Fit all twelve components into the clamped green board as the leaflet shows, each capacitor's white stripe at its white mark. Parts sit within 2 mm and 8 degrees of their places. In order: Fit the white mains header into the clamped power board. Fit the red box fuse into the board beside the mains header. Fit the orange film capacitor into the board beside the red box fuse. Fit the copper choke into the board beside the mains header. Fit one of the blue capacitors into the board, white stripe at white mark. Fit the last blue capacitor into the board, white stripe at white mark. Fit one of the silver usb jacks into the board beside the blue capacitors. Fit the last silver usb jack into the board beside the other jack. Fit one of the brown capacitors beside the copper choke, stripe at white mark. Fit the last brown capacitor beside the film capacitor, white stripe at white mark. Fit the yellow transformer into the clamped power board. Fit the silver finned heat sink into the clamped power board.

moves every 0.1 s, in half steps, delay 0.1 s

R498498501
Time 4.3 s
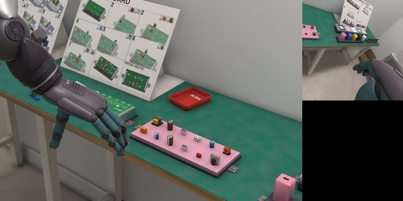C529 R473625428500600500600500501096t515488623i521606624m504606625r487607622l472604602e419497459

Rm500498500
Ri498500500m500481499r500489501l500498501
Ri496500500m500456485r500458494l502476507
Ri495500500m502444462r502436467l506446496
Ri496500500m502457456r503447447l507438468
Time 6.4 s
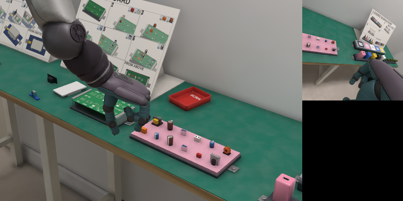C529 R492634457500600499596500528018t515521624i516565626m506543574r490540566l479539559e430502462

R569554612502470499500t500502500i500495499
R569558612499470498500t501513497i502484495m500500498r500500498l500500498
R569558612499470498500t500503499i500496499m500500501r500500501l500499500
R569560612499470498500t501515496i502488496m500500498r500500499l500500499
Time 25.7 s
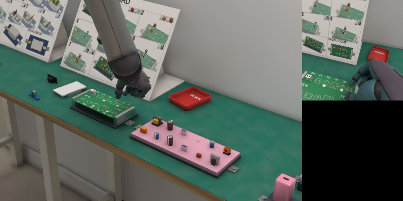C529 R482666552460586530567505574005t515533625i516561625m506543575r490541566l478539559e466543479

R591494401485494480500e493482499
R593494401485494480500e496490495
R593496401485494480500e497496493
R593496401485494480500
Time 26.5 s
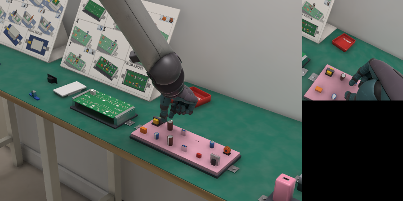C529 R514665519480597514564503577005t515533625i516561625m506543575r490541566l478539559e465540477

R573496420487498479500e504516479
R561496433486498478500e503512475
R542496454486500478500
R526500470487500479500
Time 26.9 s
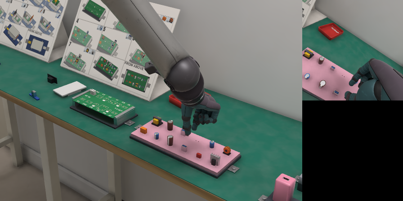C529 R527665505491599506562501578005t515533625i516561625m506543575r490541566l478539559e465543473

R513510484
R505522491
R498532496498500496500
R497532499499500498500
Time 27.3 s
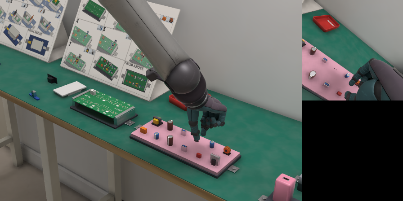C529 R531666501499600500562500578005t515533625i516561625m506543575r490541566l478539559e465544471

R497522499
hold
hold
hold
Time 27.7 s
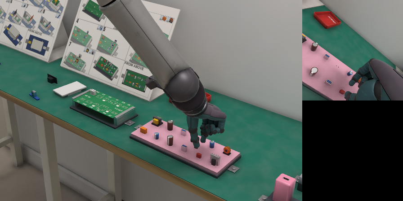C529 R531671500500600500562500578005t515533625i516561625m506543575r490541566l478539559e466547470

R497516499
R497532499
R497544499
R500542500
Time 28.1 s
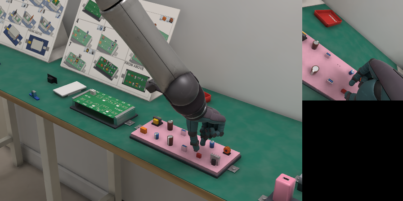C529 R531674500500600500562500578005t515533625i516561625m506543575r490541566l478539559e467549470

R498532501
R498520501e502520490
R497510499
hold
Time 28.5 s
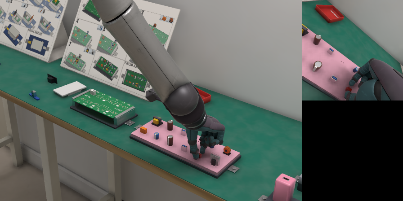C529 R531680501500600500562500578005t515533625i516561625m506543575r490541566l478539559e468554469

hold
Rt500506500i500495500
hold
Rt500506500i501494500
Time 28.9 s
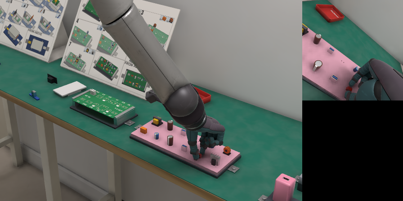C529 R531680500500600500562500578002t515535625i516559626m506543575r490541566l478539559e468555468

Rt500506500i501494500
Rt500503499i500497499
Rt500504498i500497498m500500498r500500499l501500499
R497498499m500500497r500500498l501500498
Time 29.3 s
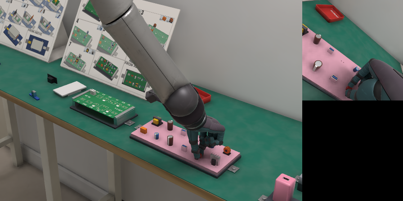C529 R531680500500600500562500578000t515537625i516556626m506543575r490541566l478539559e468555468

R497486499r500500497
R496470502m500500498l500500498
R490454506
R477446518
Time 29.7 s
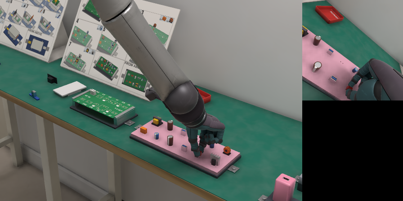C529 R531677501500600500562500578000t515538624i516557625m506543572r490541563l479539557e468553468

R453456537
R429472558
R407488573e484480450
R396498583e481516404
